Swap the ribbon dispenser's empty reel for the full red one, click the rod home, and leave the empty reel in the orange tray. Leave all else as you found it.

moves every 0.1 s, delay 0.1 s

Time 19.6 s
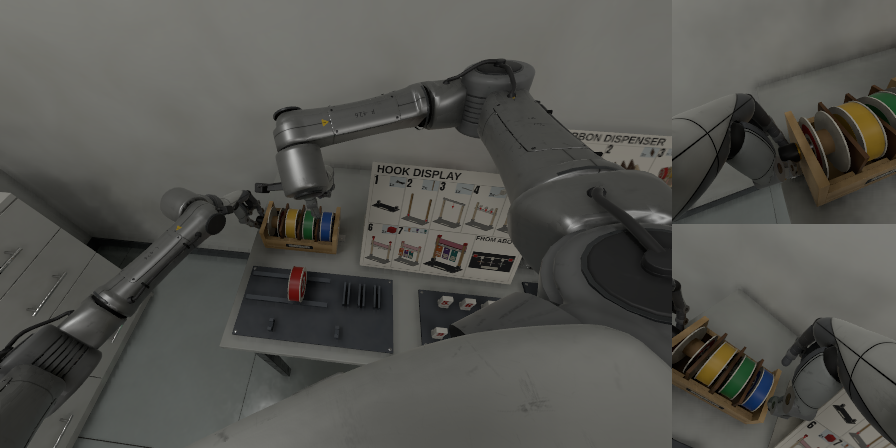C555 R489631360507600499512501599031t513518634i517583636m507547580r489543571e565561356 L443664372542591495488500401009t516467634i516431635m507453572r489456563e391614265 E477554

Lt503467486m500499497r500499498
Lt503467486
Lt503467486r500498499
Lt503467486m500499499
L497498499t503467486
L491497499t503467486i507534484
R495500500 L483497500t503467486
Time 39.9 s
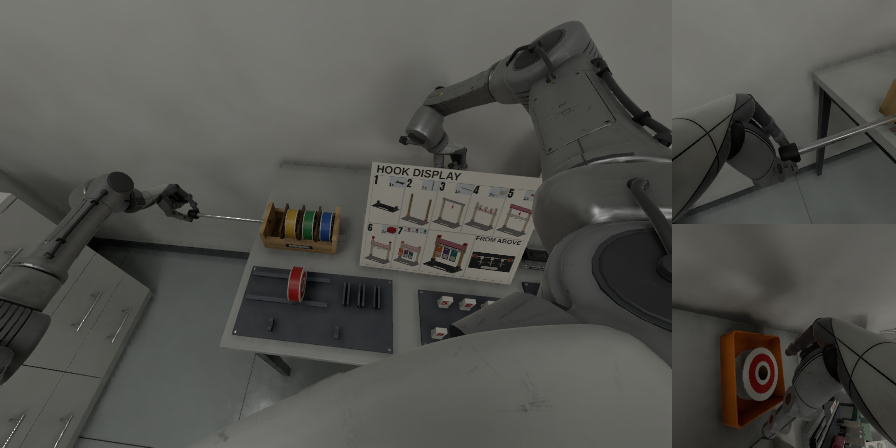C555 R590656406528588461580502561069t509492633i517606636m507547580r489543571e581548353 L391664378542591495488500401010t516468634i517431635m507451567r489453560e380597272 E477554

R447484493498494502500 Lt503467486
R446486493499493503500 Lt503467486
R445487494499493504500 Lt503467486
R445488493499493504500 Lt503467486
R446489493499493504500 Lt503467486
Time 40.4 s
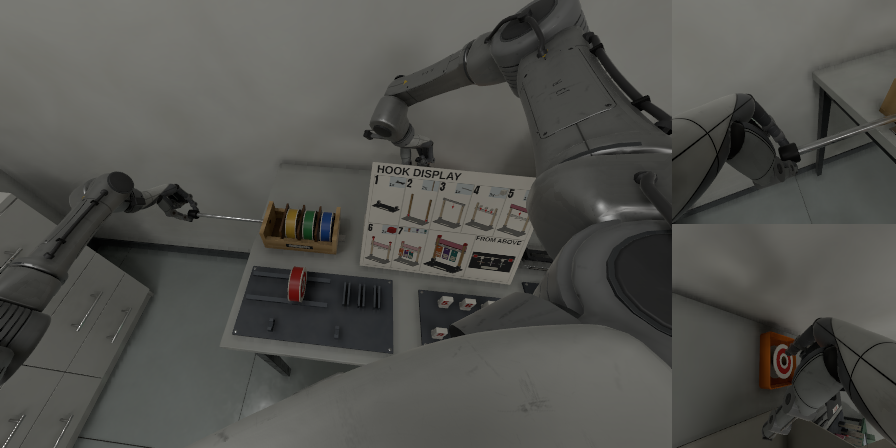C555 R561648404527589462572507569069t509492633i517606636m507547580r489543571e572541356 L391664378542591495488500401010t516468634i517431635m507451567r489453560e380597272 E477554

R446488493500493504500e469494505 Lt503467486
R447488491500493504500e470495504 Lt503467486
R447488489500492504500 Lt503467486
R449489484501492504500 Lt503467486
R451489478502492505500 Lt503467486
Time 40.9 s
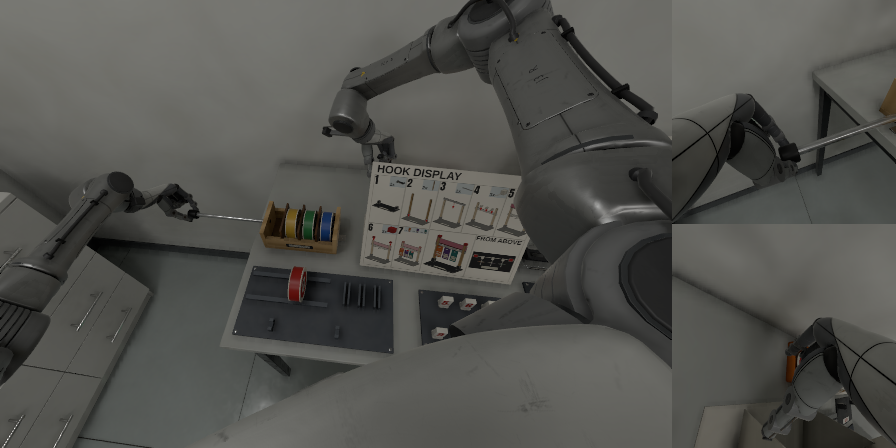C555 R532642400526590466560512579069t509492633i517606636m507547580r489543571e559537358 L391664378542591495488500401010t516468634i517431635m507451567r489453560e380597271 E477554

R453490472502491506500 Lt503467486
R457491467502491506500 Lt503467486
R461492462503491506500 Lt503467486
R465492458504492506500 Lt503467486
R470493454504492506500 Lt503467486
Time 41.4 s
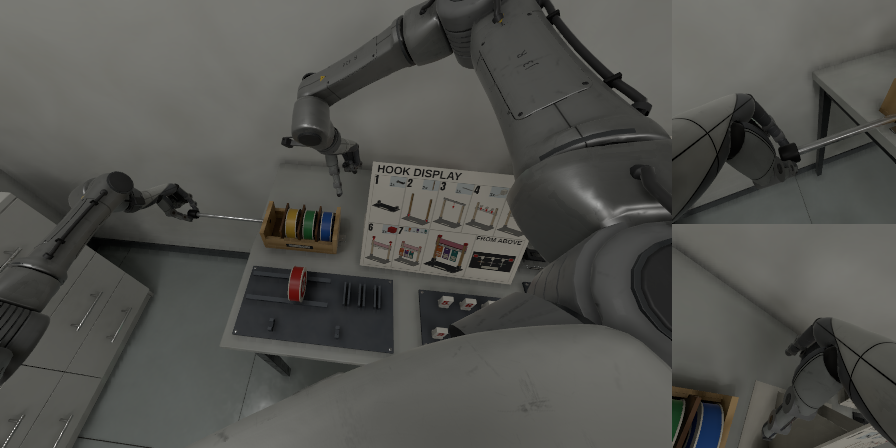C555 R506637385522594475545513589069t509492633i517606636m507547580r489543571e550531357 L391664378542591495488500401010t516468634i517431635m507451567r489453560e380597271 E477554

R474495450504492506500e482491498 Lt503467486
R477495449504492507500 Lt503467486
R479495448504492507500 Lt503467486
R479496448504492506500 Lt503467486
R479496448505493506500 Lt503467486
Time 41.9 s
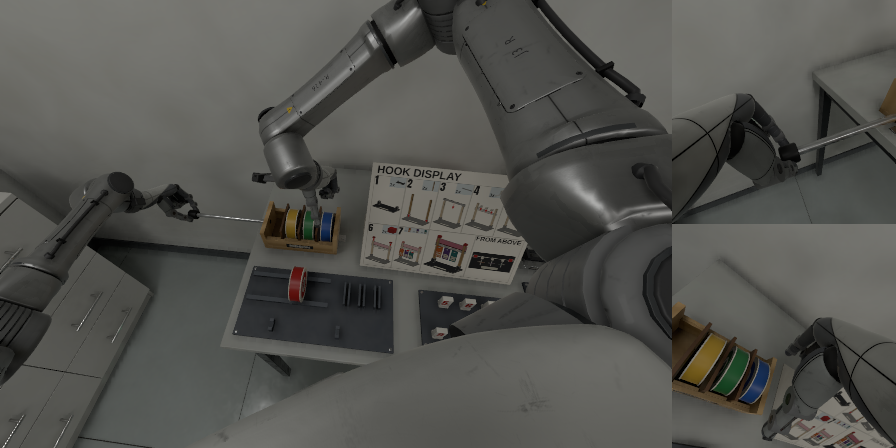C555 R491635359513598487529509595069t509492633i517606636m507547580r489543571e540526356 L391664378542591495488500401010t516468634i517431635m507451567r489453560e381598272 E477554

R479498448505493506500 Lt503467486
R479502448504492506500 Lt503467486
R481508452503493505500 Lt503467486
R485515458503495504500 Lt503467486
R491519468502496503500 Lt503467486
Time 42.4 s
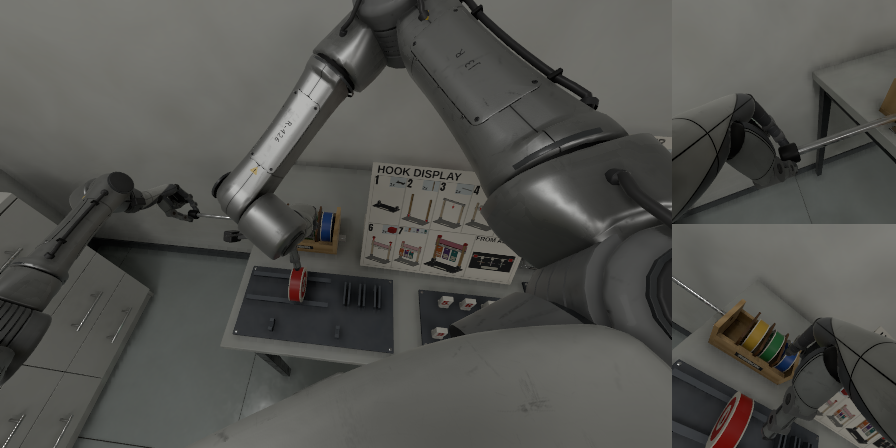C555 R478636332503600497514502599069t509492633i517606636m507547580r489543571e520530353 L391664379542591495488500401010t516468634i517431635m507451567r489453560e381598272 E477554

R496519481501498502500 Lt503467486
R500514491 Lt504467486
Lt504467486
Lt504467486
R501499499 Lt504467486
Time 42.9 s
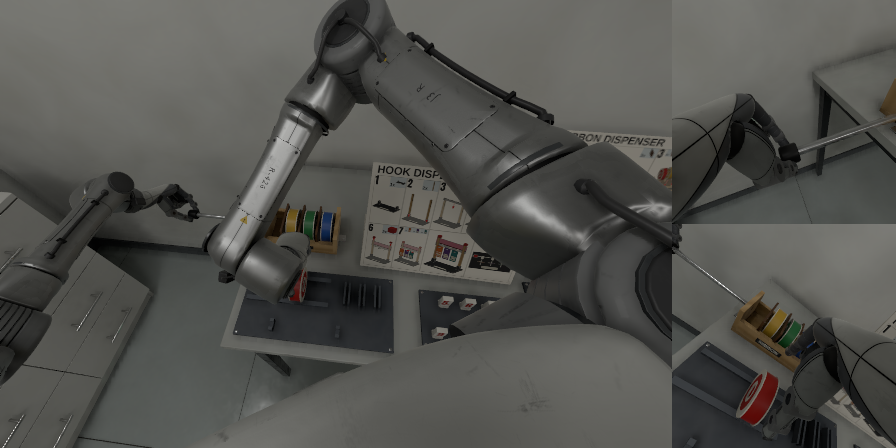C555 R475644323500600500511500599069t509492633i517606636m507547580r489543571e510540350 L391664379542591495488500401010t516468634i517431635m507451567r489453560e381598272 E477554

Lt504467486
Lt504467486
Lt504467486
R503500501 Lt504467486
Lt504467486
Lt504467486
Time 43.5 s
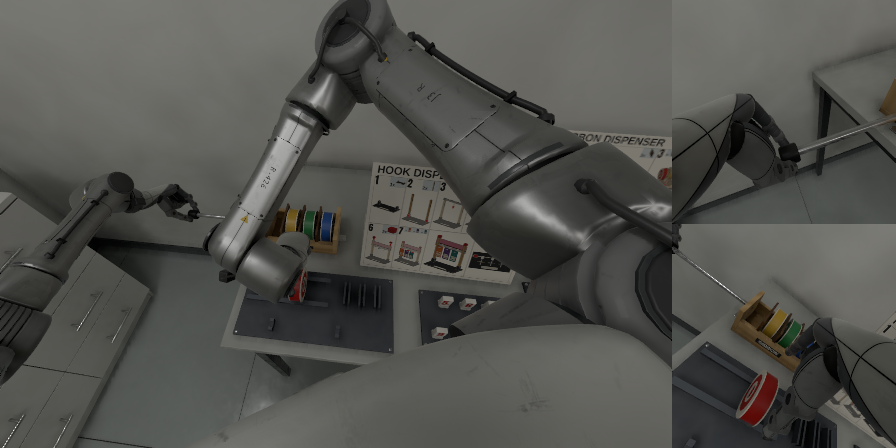C555 R475644323500600500511500599069t509492633i517606636m507547580r489543571e510540350 L391664379542591495488500401010t516468634i517431635m507451567r489453560e381598272 E477554

Lt504467486
Lt504467486
Lt504467486
R501505499 Lt504467486
R501513498 Lt504467486
R501521498501501500500 Lt504467486
R501526498 Lt504467486
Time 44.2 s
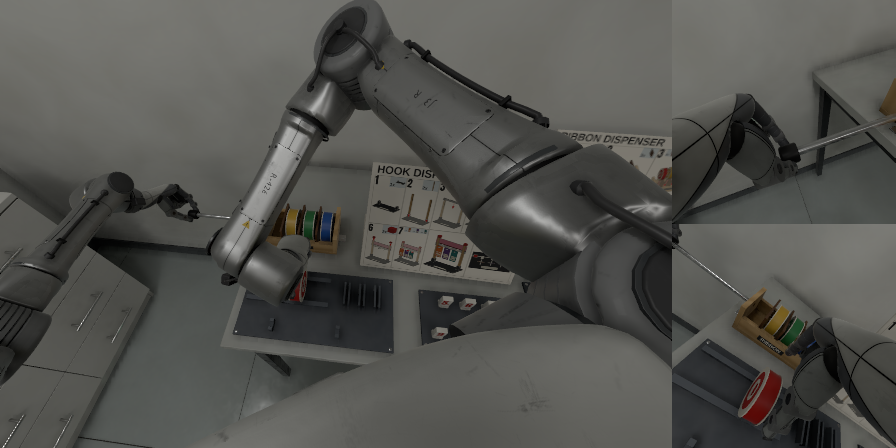C555 R475648323500600500511500599069t509492633i517606636m507547580r489543571e510543350 L391664379542591495488500401010t516468634i517431635m507451567r489453560e381598272 E477554

R501525498 Lt504467486
R502521499t500502500 Lt504467486
R502516500t501505500i500501499 Lt504467486
R502512499t501508500i499497499 Lt504467486
R501507499t501509500i499495499 Lt504467486
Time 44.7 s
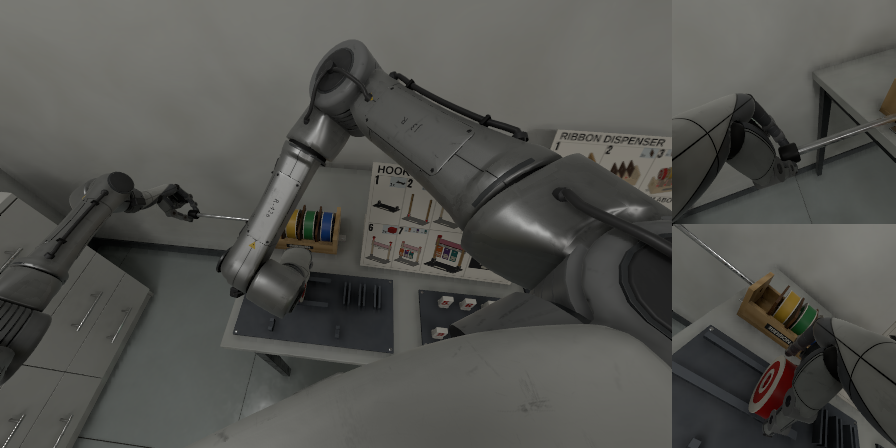C555 R475660323500600500512500599064t510496634i517604637m507547580r489543571e508553348 L391664379542591495488500401010t516468634i517431635m507451567r489453560e381598272 E477554

R501502499t502509500i500494499 Lt504467486
Rt500500501i500493499 Lt504467486
Ri500501500 Lt504467486
Rt501512501i501494501m500500501r500500499 Lt504467486
Rt501525500i501482501m500500498r500500497 Lt504467486
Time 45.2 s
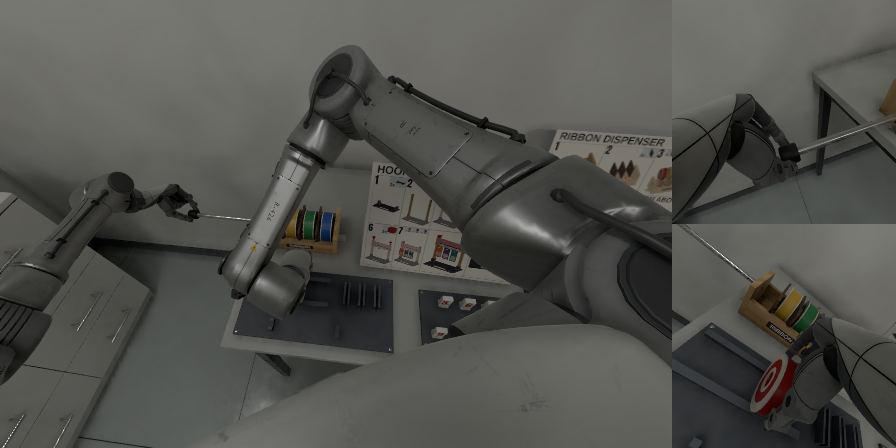C554 R475661323500600501512499599058t510499634i516599635m507547578r489543571e507555348 L391664379542591495488500401010t516468634i517431635m507451567r489453560e381598272 E477554

Rt502534497i502471498m500500497 Lt504467486
Rt502533497i502470498m500500497r500500497 Lt504467486
Rt502531498m500500497r500500497 Lt504467486
Rt502531498m500500497r500500497 Lt504467486
Rt502531498m500500497r500500497 Lt504467486
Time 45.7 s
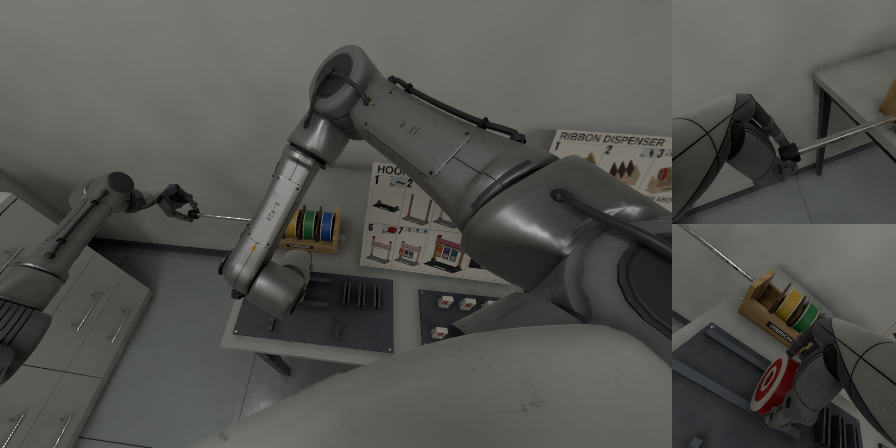C554 R475661323500600500512500599054t511502634i516598636m507547574r489544566e507555348 L391664379542591495488500401010t516468634i517431635m507451567r489453560e381598272 E477554

R501493500t502531498m500500497r500501497 Lt505467486
R501484500t502531498m500500497r500501497 Lt505467486
R501471500t501531498m500500497r500501497 Lt505467486
R501459500t501531498m500501497r500501498 Lt505467486
R500453504t501531498 Lt505467486
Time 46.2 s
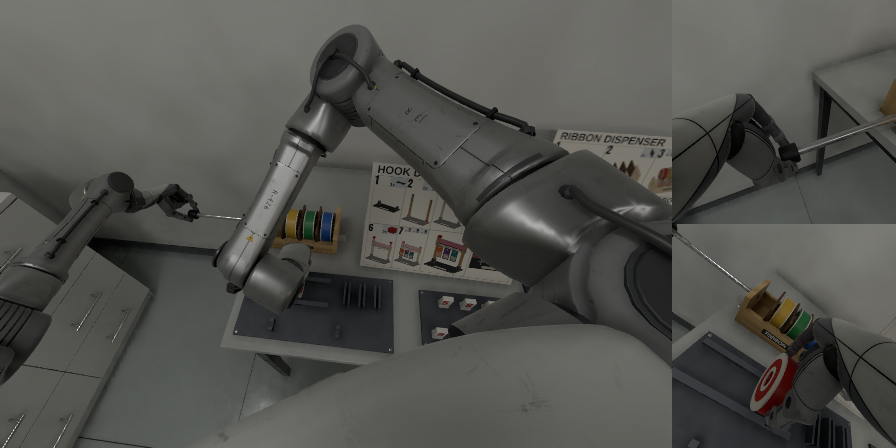C555 R475652323500600500512500599054t511503634i517598636m507547569r489545561e508549349 L391664379542591495488500401010t516468634i517431635m507451567r489453560e381597272 E477554

R498453509t501531498m500501499r500502499 Lt505467486
R494459518t501531498 Lt505467486
R490468527t501531498 Lt505467486
R487479536t501531498 Lt505467486
R485490542t501531498 Lt505467486
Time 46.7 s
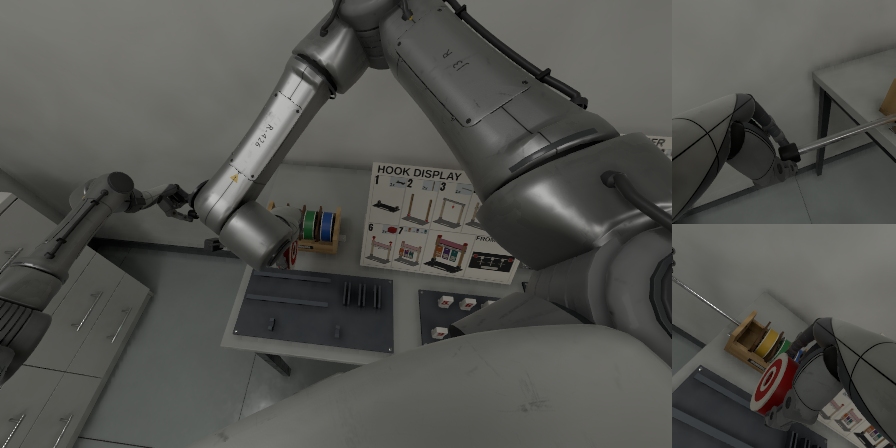C554 R471631333500600500512500599054t511503634i517598636m507548568r489547560e516529351 L391664379542591495488500401010t516468634i517431635m507451567r489453560e381598272 E477554

R484496545t501531498 Lt505467486
R484498546t502531498 Lt505467486
R484500545500500501500t502531498 Lt505467486
R484501545t502531498 Lt505467486
R486505540t502531498 Lt505467486
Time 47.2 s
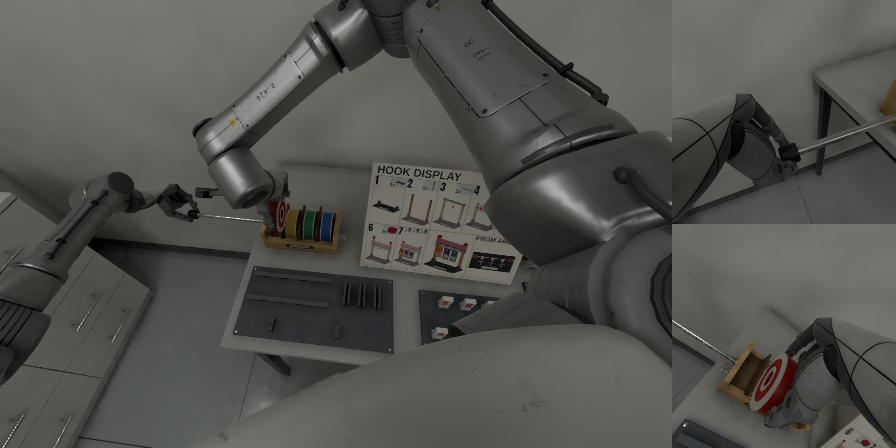C555 R462630358501600499512501599054t511503634i517598636m507548568r489547560e523526353 L391664378542591495488500401010t516468634i517431635m507451567r489453560e381598272 E477554

R489510533t502531498 Lt505467486
R493513522t502531498 Lt505467486
R497514510t502531498 Lt505467486
R500510502t502531498 Lt505467486
R501503499t502531498e496503499 Lt505467486
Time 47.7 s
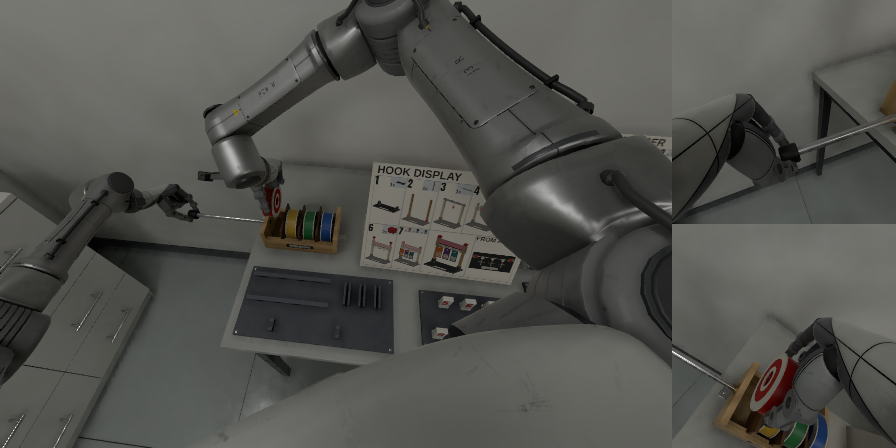C555 R457636371500600499512500599054t511503634i517598636m507548568r489547560e523532354 L391664378542591495488500401010t516468634i517431635m507451567r489453560e381598271 E477554

Rt502531498 Lt505467486
Rt502531498 Lt505467486
Rt502531498 Lt505467486
R501506499t502531498 Lt505467486
R501515498500501499500t502531498 Lt505467486
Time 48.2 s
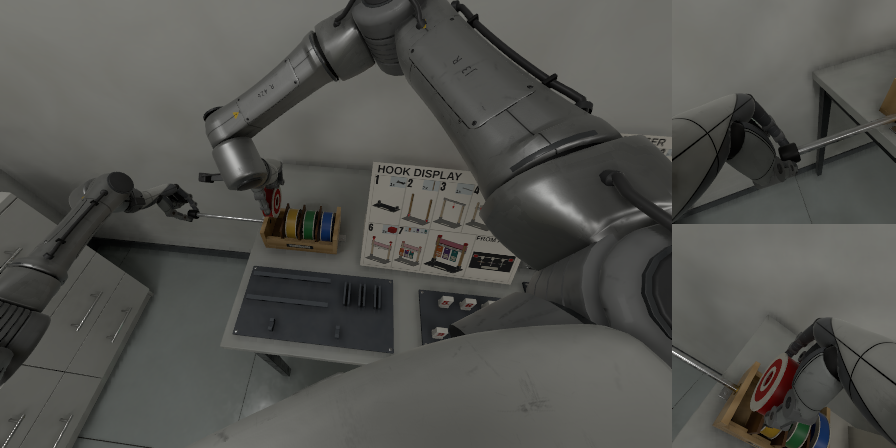C555 R457636371500600500512500599054t511503634i517598636m507548568r489547560e522532353 L391664378542591495488500401010t516468634i517431635m507451567r489453560e381597272 E477554

R501522497t502531498 Lt505467486
R501527498t502531498 Lt505467486
R501529499t502531498 Lt505467486
R502529499t502531498 Lt505467486
R502524499t502531498 Lt505467486
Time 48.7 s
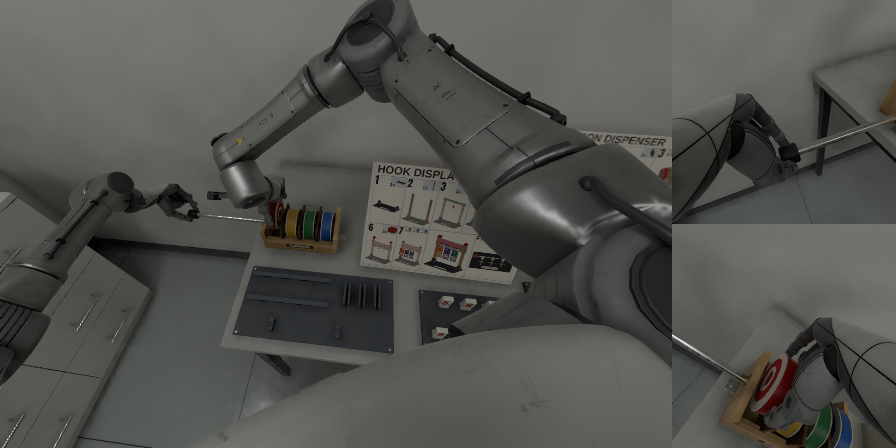C555 R457650371501600500513500599054t511503634i517598636m507548568r489547560e518542353 L391664378542591495488500401010t516468634i517431635m507451567r489453560e381597272 E477554

R502518499t502531498 Lt505467486
R502514498t502531498 Lt505467486
R501511499t502528499i501474499 Lt505467486
R501506499t501513500i500488500 Lt505467486
Rt500499500i500501500 Lt506467486
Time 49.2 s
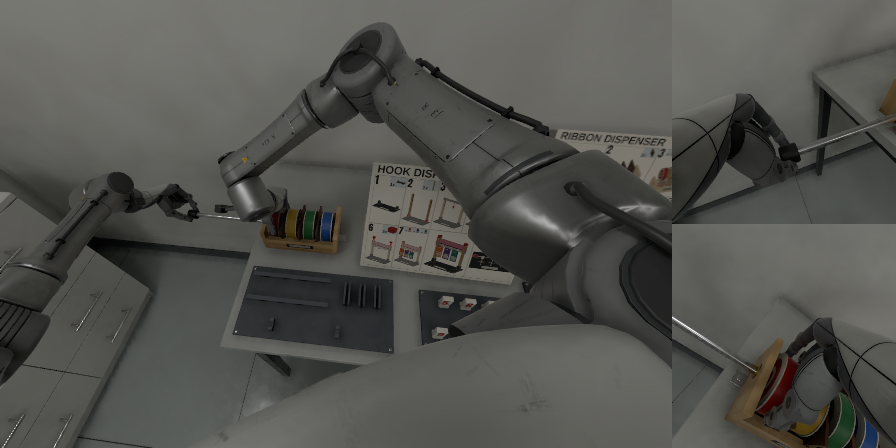C555 R457660371501600500513500599055t511502634i517598636m507548568r489547560e516550352 L391664378542591495488500401010t516468634i517431635m507451567r489453560e381597272 E477554

R502498500 Lt506467486
hold
R501499499t500500501i500500501
Rt500499500i500501500
Rt499495500i500505500m500499502r500499502
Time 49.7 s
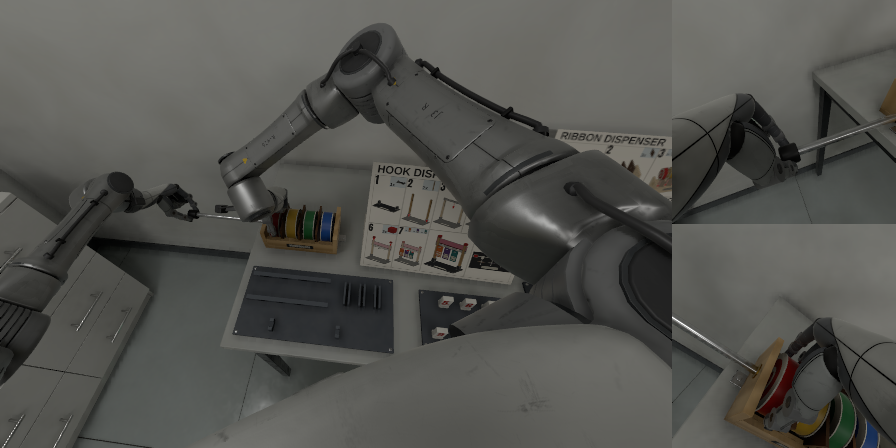C555 R457660371501600500513500599059t510500634i517601636m507548568r489547560e516550352 L391664378542591495488500401010t516468634i517431635m507451567r489453560e381597272 E477554

Rt499494499i500509499m500499506r500498505
Ri500506500m500500506r500499506
Rm500500507r500499506
Rt500499500m500500506r500499505
R502492499m500499505r500498504
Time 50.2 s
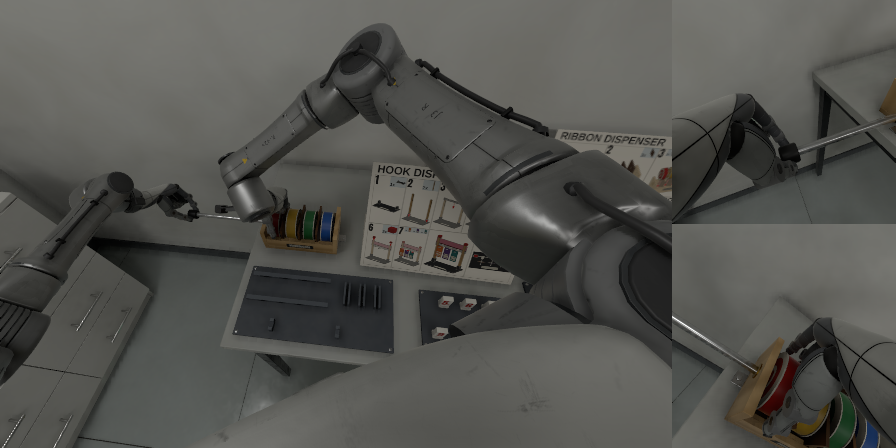C555 R457660371501600500513500599068t509494633i517608635m507547576r489545568e516550352 L391664378542591495488500401010t516468634i517431635m507451567r489453560e381597272 E477554

R502483499
R501472499 L509498498
R502463499r500500501 L519498496
R508461496 L528498495
R516462492 L536498495
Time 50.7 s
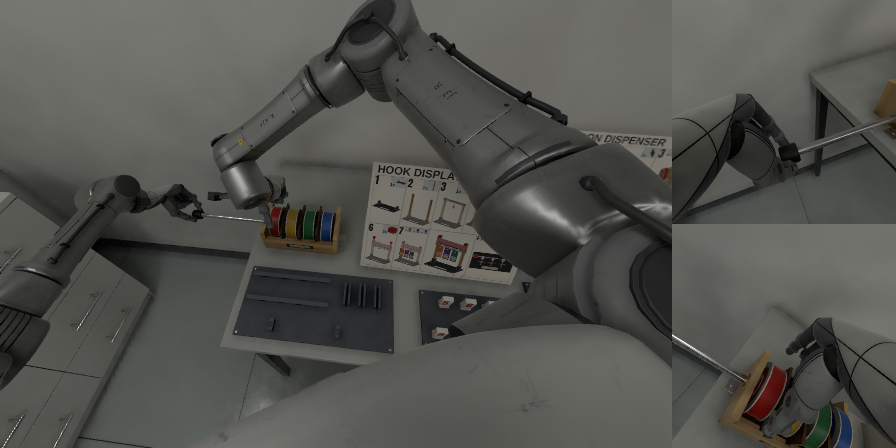C555 R457646370501600500513500599068t509493633i517608635m507547580r489543571e519541353 L396664378542591495488500401010t516468634i517431635m507451567r489453560e381599270 E477554

R527469487 L542498495
R537477482 L547499493
R542484480 L549499494
R543489479 L549499494
R541492480 L547499494
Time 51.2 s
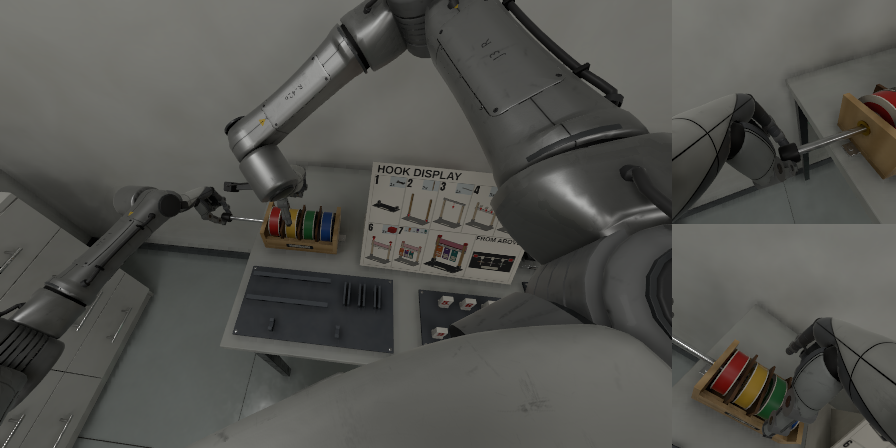C555 R474633362500600501512499599068t509493633i517608635m507547580r489543571e531527355 L420664375542591495488500401010t516468634i517431635m507451567r489453560e382606266 E477554

R536494482 L546500493
R527496486 L539499494
R519498489 L530499496
R511499494 L523499497
R504499497 L519499497
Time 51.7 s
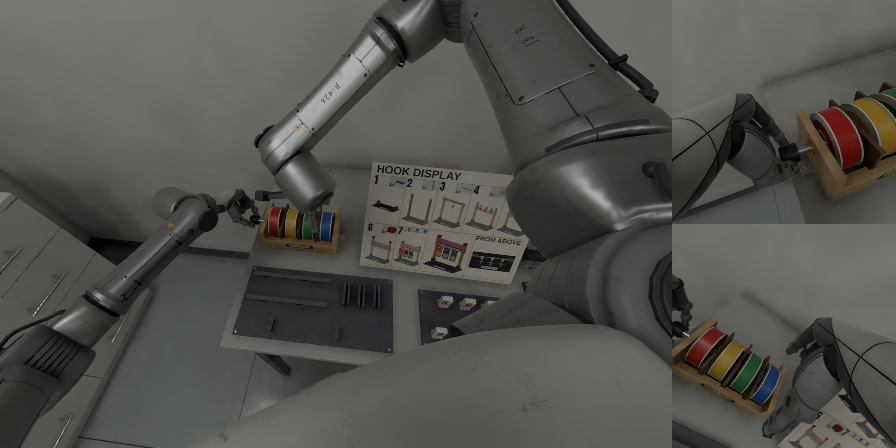C555 R489631354500600500512500599068t509493633i517608635m507547580r489543571e542522356 L440664373542591495488500401010t516468634i517431635m507451567r489453560e389613265 E477554

L516499497
L514498497
L514498497
Lt504466486i506534485
L509498497t504466486
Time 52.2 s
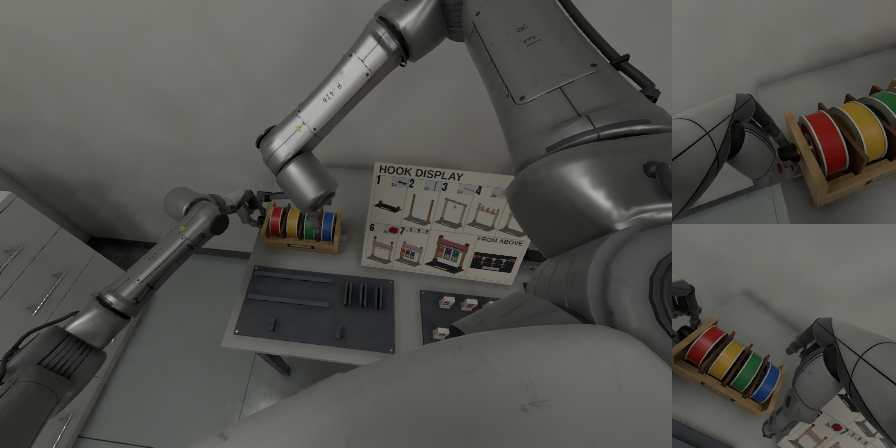C555 R490631354501600500513500599068t509493633i517608635m507547580r489543571e544522355 L446664372541591495488500401010t516468634i517431635m507451567r489453560e394615265 E477554

L504498498t504466486
L500498499t504467486
L498498499t504466486
L498498499t504466486
Lt504466486
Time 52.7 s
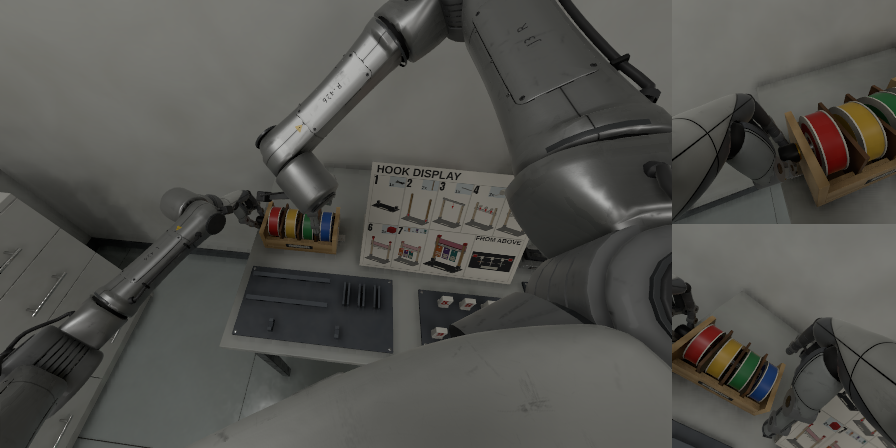C555 R489630354501600500513500599068t509493633i517608635m507547580r489543571e542522356 L443664372542591495488500401010t516468634i516431635m507451567r489453560e391614265 E477554

Lt504466486
L499498499t504466486
Lt504466486
Lt504466486
Lt504466486
R499499498 Lt504466486
Lt504466486
L498498499t504466486
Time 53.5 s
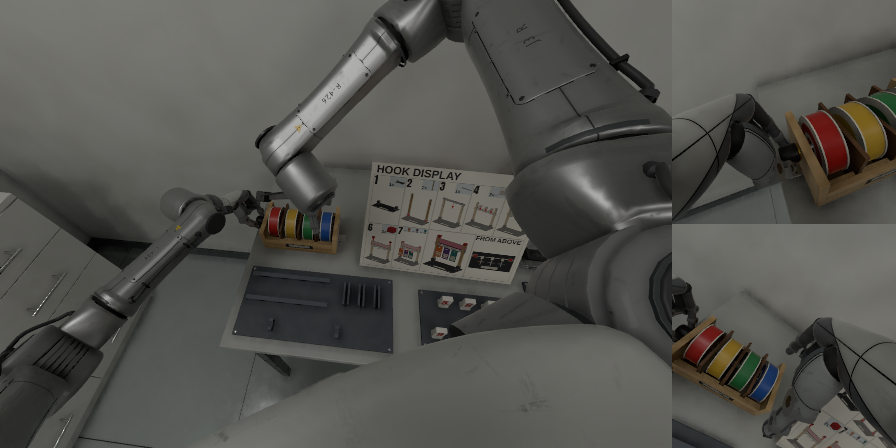C555 R489631354501600500513500599068t509493633i517608635m507547580r489543571e542522356 L443664372542591495488500401010t516468634i516431635m507451567r489453560e391614265 E477554

Lt504466486
Lt504466486
Lt502477492i504523492
L500498499t501494499i501506499
L501498499t500501500i499500500
Li500499500
hold
Lt500500499i500500499
Lt500503499i500497499
Lt499507500i500493500m500501505r500502504
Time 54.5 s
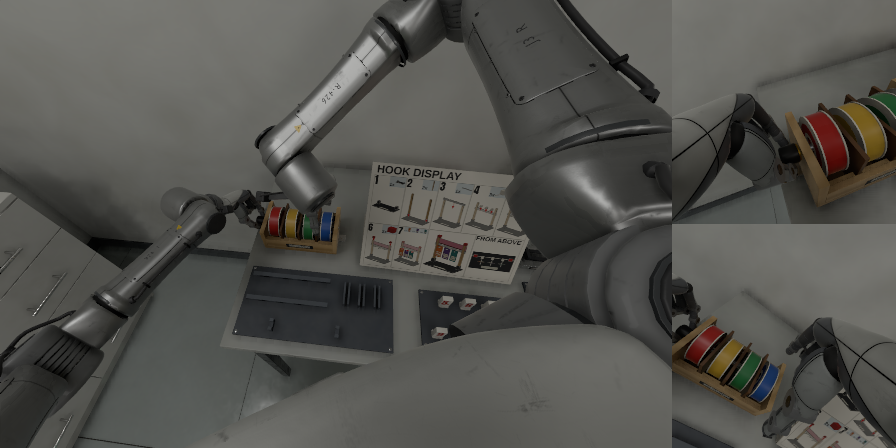C555 R489631354501600500513500599068t509493633i517608635m507547580r489543571e542522356 L444664372542591495488500401014t515470634i516428635m507451567r489453560e392614265 E477554

Lt498509500i500490500m500501506r500503507
Lt498510500i500490500m500500506r500503507
L499497499t499510500i500490500m500500506r500501506e497495503
L496490499t499507500m500501506
L493481499m500501505r500500503
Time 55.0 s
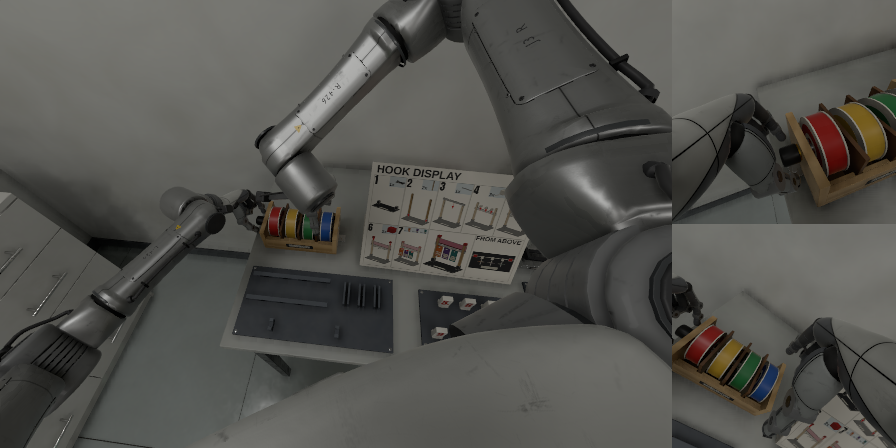C555 R489631354501600500513500599068t509493633i517608635m507547580r489543571e542522356 L443663372542591495488500401035t513484634i516414635m507452576r489456569e391614265 E477554

L489474500
L486469501
L484464501
L484462501
L485466500
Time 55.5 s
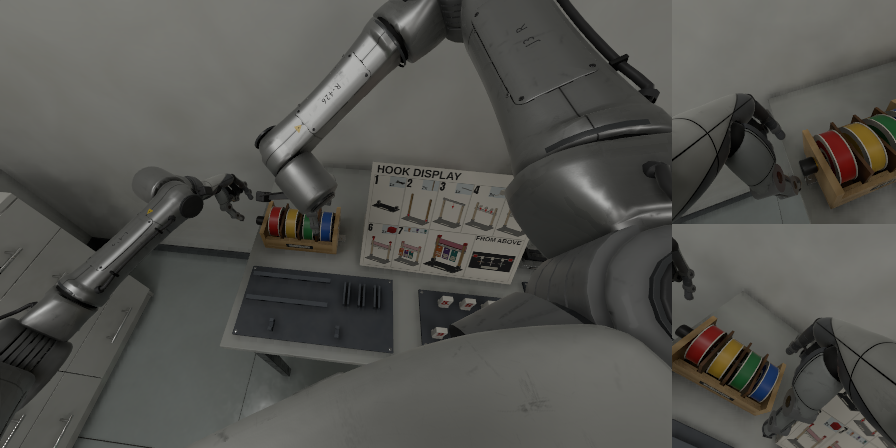C555 R489631354501600500513500599068t509493633i517608635m507547580r489543571e542522356 L436647373542591495488500401038t513486634i516412635m507453580r489456571e384607266 E477554

L488472500
L492480500
L495486500
hold
L500498499
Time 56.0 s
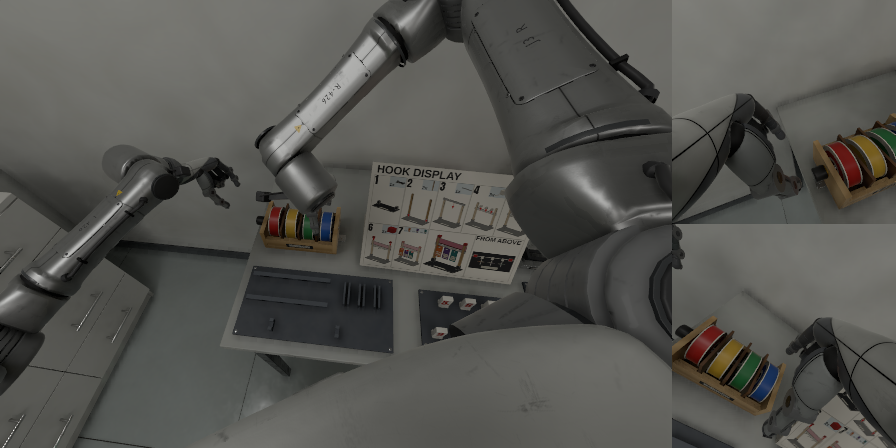C555 R489631354501600500513500599068t509493633i517608635m507547580r489543571e542522356 L431635374542591495488500401038t513486634i516412635m507453580r489456571e378600267 E477554

L501499499
hold
hold
hold
L500500499
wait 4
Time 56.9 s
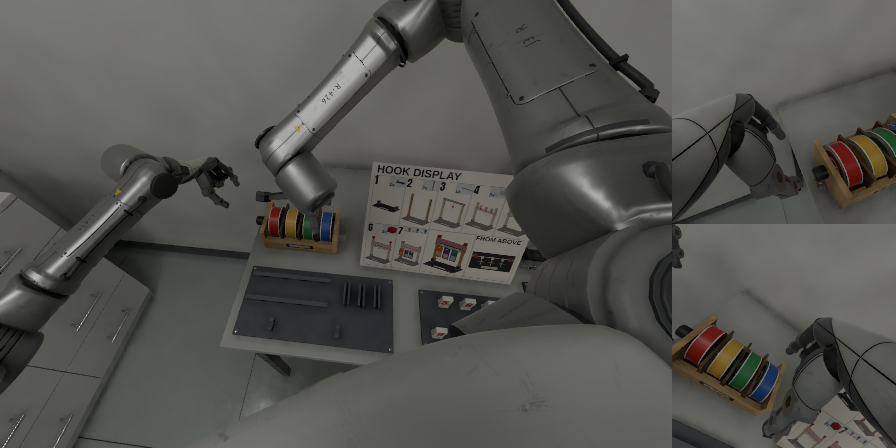C555 R489631354501600500513500599068t509493633i517608635m507547580r489543571e542522356 L430635374542591495488500401038t513486634i516412635m507453580r489456571e378600267 E477554

hold
hold
hold
hold
hold
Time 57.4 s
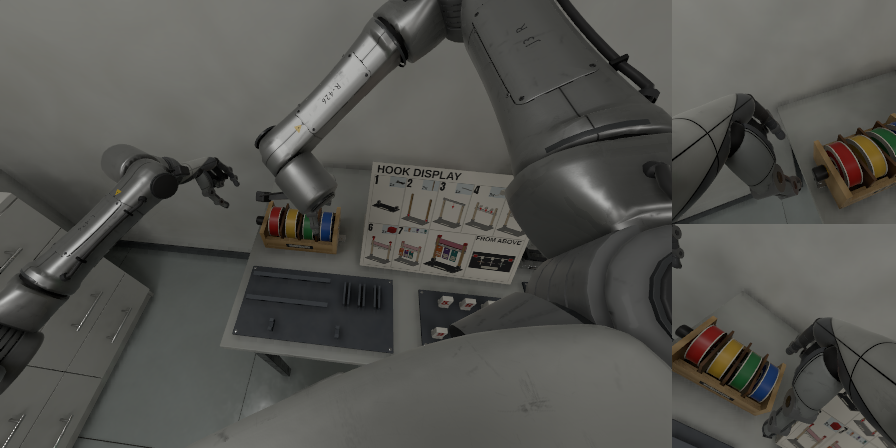C555 R489631354501600500513500599068t509493633i517608635m507547580r489543571e542522356 L430635374542591495488500401038t513486634i516412635m507453580r489456571e378600267 E477554

done
